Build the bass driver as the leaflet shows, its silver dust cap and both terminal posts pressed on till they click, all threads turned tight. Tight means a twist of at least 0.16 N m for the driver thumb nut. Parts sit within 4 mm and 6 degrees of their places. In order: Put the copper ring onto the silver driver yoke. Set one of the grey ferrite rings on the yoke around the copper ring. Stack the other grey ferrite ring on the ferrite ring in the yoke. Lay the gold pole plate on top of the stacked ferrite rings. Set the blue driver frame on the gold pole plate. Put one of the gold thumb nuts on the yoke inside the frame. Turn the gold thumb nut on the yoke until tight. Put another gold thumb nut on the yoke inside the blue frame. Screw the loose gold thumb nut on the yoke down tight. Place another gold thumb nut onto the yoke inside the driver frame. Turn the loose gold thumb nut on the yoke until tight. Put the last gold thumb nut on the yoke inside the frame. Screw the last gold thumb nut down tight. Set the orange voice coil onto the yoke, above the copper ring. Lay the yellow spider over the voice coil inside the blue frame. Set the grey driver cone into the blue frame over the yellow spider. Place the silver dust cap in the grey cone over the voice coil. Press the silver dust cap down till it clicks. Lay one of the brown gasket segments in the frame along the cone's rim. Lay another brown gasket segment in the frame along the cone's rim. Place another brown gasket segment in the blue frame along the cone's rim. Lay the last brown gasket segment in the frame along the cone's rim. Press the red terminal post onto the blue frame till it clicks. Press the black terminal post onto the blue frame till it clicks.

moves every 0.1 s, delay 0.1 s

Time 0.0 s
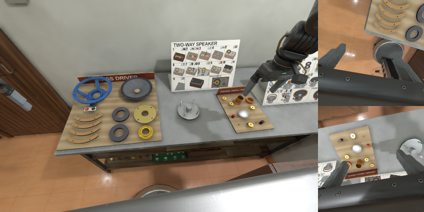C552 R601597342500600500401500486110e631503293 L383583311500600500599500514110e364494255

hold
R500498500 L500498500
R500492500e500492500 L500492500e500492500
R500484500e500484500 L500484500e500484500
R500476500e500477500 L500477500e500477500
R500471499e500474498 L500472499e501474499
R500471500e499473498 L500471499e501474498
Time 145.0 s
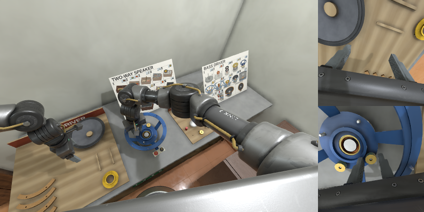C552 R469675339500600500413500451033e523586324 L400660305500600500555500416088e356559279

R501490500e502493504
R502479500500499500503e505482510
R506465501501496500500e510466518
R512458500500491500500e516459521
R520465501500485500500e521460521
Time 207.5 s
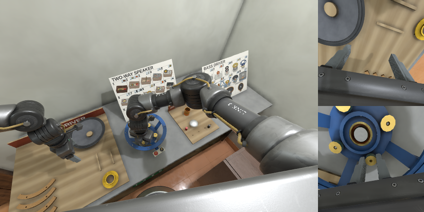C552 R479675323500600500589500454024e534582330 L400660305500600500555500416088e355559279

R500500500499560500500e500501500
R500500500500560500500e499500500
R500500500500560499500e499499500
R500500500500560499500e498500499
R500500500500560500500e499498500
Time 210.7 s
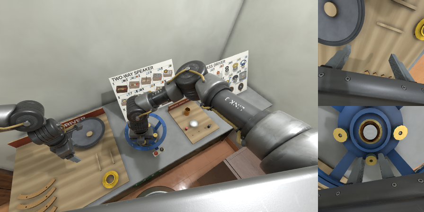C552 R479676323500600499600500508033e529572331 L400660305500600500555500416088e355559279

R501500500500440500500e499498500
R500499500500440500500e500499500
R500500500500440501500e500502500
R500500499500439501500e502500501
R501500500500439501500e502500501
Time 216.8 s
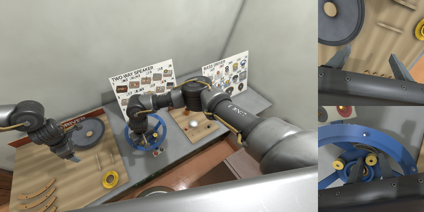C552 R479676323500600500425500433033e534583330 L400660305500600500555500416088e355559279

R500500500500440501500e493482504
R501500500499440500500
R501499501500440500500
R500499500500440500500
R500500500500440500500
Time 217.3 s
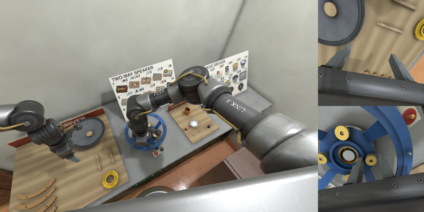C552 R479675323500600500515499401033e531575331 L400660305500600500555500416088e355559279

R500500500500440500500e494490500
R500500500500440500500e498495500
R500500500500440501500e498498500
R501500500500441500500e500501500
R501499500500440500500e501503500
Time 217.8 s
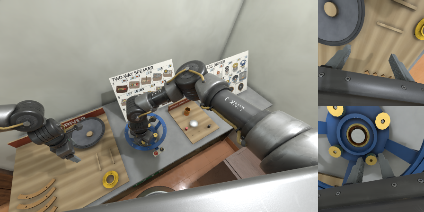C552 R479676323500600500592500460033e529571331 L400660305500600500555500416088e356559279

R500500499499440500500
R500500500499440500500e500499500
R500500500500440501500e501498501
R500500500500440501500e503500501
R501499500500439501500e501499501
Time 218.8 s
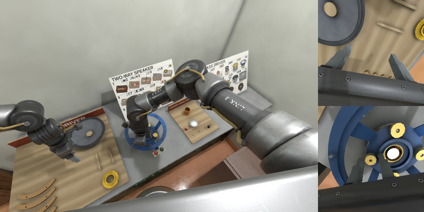C552 R479675323500600499499501600033e529571332 L400660305500600500555500416088e355559279

R500500500500440500500e502500500
R500500500500440500500e501500500
R500500500500440500500
R500500500500443500467
R500499500500459500500
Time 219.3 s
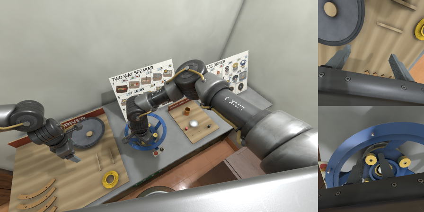C552 R479675323500600500415500553033e528570331 L400660305500600500555500416088e355559279

R500499500499478500500
hold
R500500501500498500500
hold
hold
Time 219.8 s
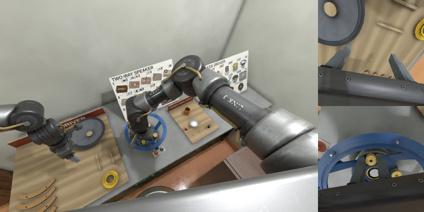C552 R479675323500600499402501517024e526567331 L400660305500600500555500416088e355559279

hold
hold
R500500501500522500500
R500500500500545500500
R500500500500559500500
R501500500500560500500
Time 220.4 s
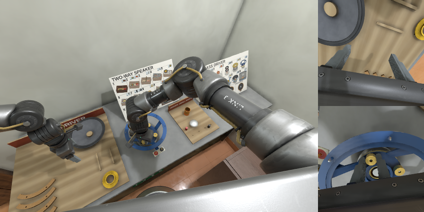C552 R479675323500600499409501542024e527569331 L400660305500600500555500416088e356559279

R501500500500560500500
R501500500500561500500
R501500500500560500500
R501500500500560500500
R501500500500559499500
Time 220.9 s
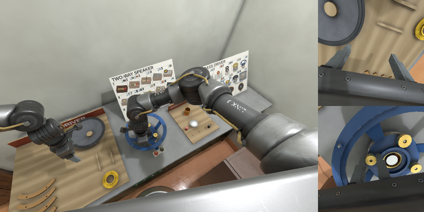C552 R479675323500600499487501599024e533578331 L400660305500600500555500416088e356559279

R501500500500560499500e502507498
R501500500500560499500e500502499
R501500500500560500500e499500500
R501500500500561500500e498500500
R501500499500561499500e499499500
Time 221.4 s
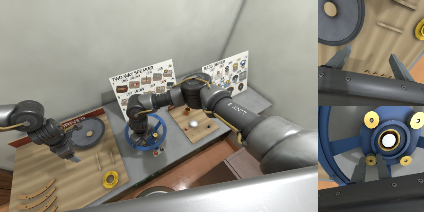C552 R479675323500600499575500566024e534582330 L400660305500600500555500416088e356559279

R501500499500560499500e498498500
R501500499500560499500
R500500499500559499500e499501499
R500500499500560499500e499501499
R500500499500560499500e497496500
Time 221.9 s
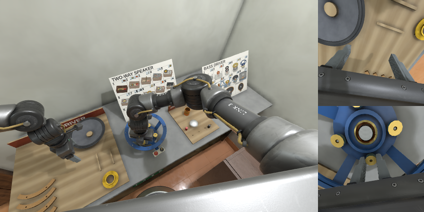C552 R479675323500600500596500472024e535582330 L400660305500600500555500416088e356559279

R500500499500561499500e498497500
R500500499499560500500e499500500
R500500500499560500500e498500500
R500500500499560500500e500501500
R500500500500560500500e499500500
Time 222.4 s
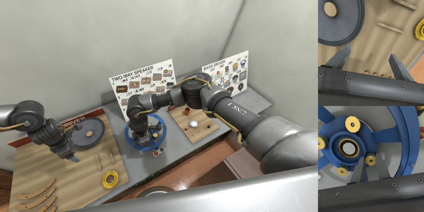C552 R479675323500600500528500404024e534582330 L400660305500600500555500416088e355559279

R500500500500560500500e499503499
R500500500500561500500e500500500
R500500500500561500500
R500500500500557500510
R500500500500540500509
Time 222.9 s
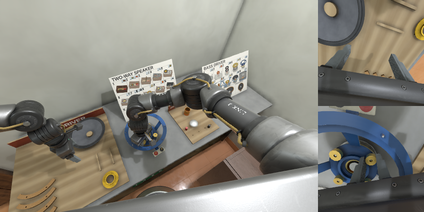C552 R479675323500600500434500425024e534582330 L400660305500600500555500416088e355559279

R500500500500523500500
R500500500
hold
hold
hold
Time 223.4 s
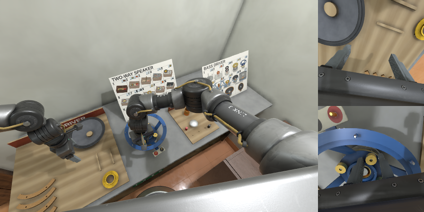C552 R479676323500600500411500455033e535586329 L400660305500600500555500416088e356559279

hold
R500500500500478500500e498490503
R500500500500456500500
R500499500500441500500
R500499499499440500500
R500499500500440500500e493483503
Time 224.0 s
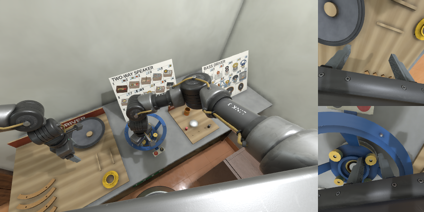C552 R479675323500600500448500414033e534582330 L400660305500600500555500416088e355559279

R500500500500440500500
R500500500500440501500e492480503
R500500500500439501500
R501499500500440500500
R500499500500441500500e495492500
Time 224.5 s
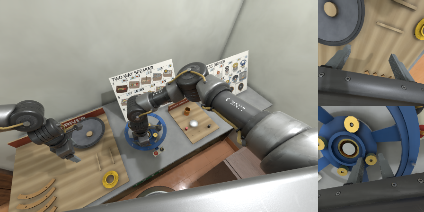C552 R479676323500600500545500411033e530573331 L400660305500600500555500416088e356559279

R500499500500440500500e500500500
R500500500500440500500
R501500500500440500500e500500500
R500500500500440500500e501500500
R500500500500440500500e503503500
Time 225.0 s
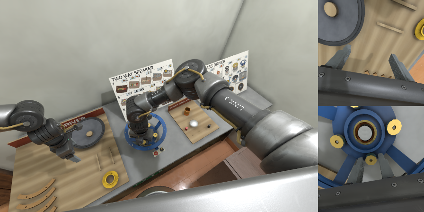C552 R479675323500600500599500489033e528570331 L400660305500600500555500416088e355559279

R500500500500440500500e501501500
R501500500500439500500e501500500
R501500500500440500500e499499500
R500499500500441501500e502499501
R500500499499440501500e502501501
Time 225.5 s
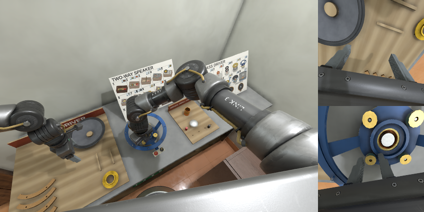C552 R479675323500600500563500578033e529571331 L400660305500600500555500416088e355559279

R500500500500440500500e500499500
R500500500500439500500e500499500
R500499500500440500500e499498500
R500500500500440500500e500500500
R500500500500440500500e502501500
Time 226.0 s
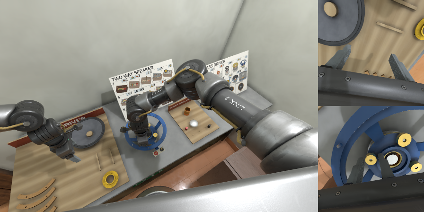C552 R479675323500600500469500595033e529571332 L400660305500600500555500416088e355559279

R500500500500440500500
R500500500500440500500
R500499500500443500467
R500499499499460500500
R500499500499478500500
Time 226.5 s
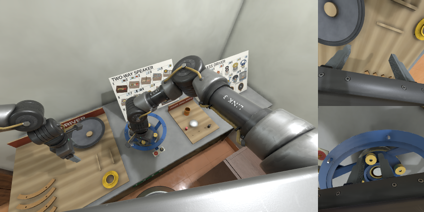C552 R479675323500600500404500528033e526567331 L400660305500600500555500416088e355559279

hold
R500500500500498501500
hold
hold
hold
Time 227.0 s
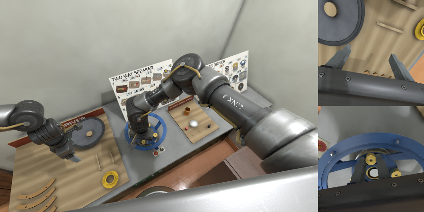C552 R479675323500600499401500517024e525565331 L400660305500600500555500416088e355559279

hold
R500500500500522500500
R500500500500544500500
R500500500500559500500
R500500500500560500500
R500500500500560500500
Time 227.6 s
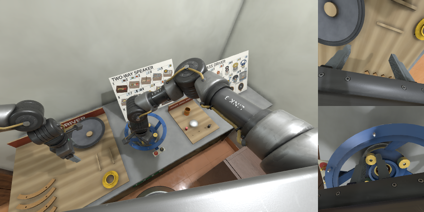C552 R479675323500600499426500567024e528569331 L400660305500600500555500416088e355559278

R500500500500559499500
R501500500500560499500
R501500500500559500500
R501500500500560500500
R501500500500559500500e505513497
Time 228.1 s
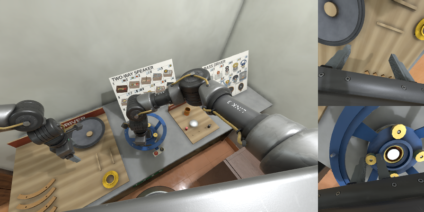C552 R479675323500600500515500599024e533578331 L400660305500600500555500416088e356559279

R501500500500560500500e503508498
R501500500500560500500e500501500
R501500500500560500500e499501500
R500500500500560500500e499499500
R500500500500559500500e498498500
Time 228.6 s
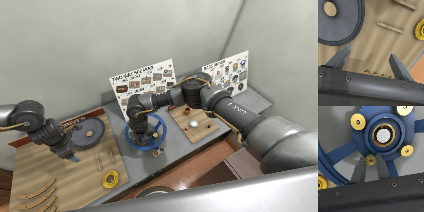C552 R479675323500600500591500540024e534582330 L400660305500600500555500416088e356559279

R500500500500559499500e500499500
R500500500500560499500e499502499
R500500500500561499500e500502499
R500500500500560500500e499499500
R500500500500560500500e499499500
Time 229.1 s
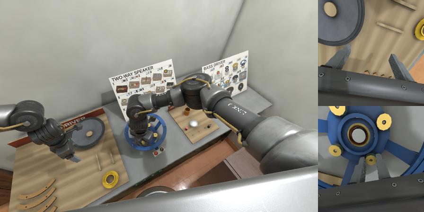C552 R479675323500600500584500446024e534582330 L400660305500600500555500416088e355559279

R500500500500560500500e499499500
R500500500500560500500e499499500
R500500500500560500500e500500500
R500500500500560500500e500501500
R500500500500560500500e500502500
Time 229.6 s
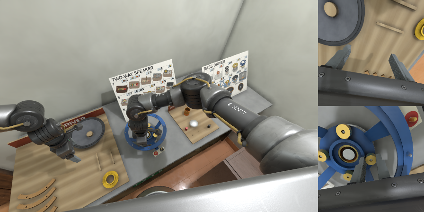C552 R479676323500600500500500400024e534582330 L400660305500600500555500416088e355559279

R500500500500560500500e499499500
R500500500500560500500
R500500500500557500510e503508498
R500500500500541500500
R500500500500523500500
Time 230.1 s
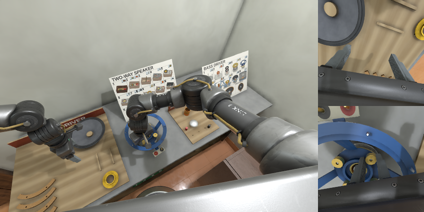C552 R479675323500600500418500443024e534583330 L400660305500600500555500416088e356559279

hold
hold
hold
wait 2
R501500500500482500500
R501500500500465500500
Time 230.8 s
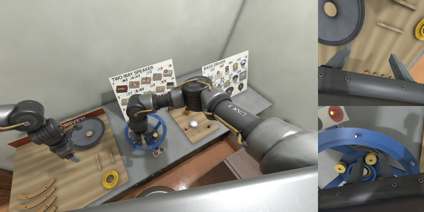C552 R479675323500600500412500452034e535584329 L400660305500600500555500416088e355559279

R500500500500454500500
R500499499499452500500e494485503
R500499500500452500500
R500499500500454500466
R500500500500467500500
